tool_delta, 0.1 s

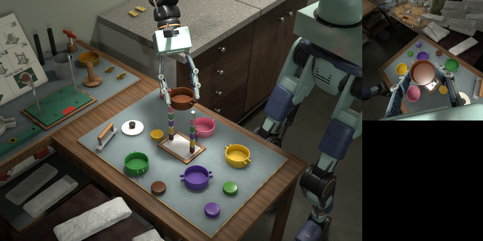R 1 742 970, 18 78 -60, -96 0 -28, 70. Base. Camera 955, 0 65 76, 100 0 0

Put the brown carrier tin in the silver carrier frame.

R494501507500500500496
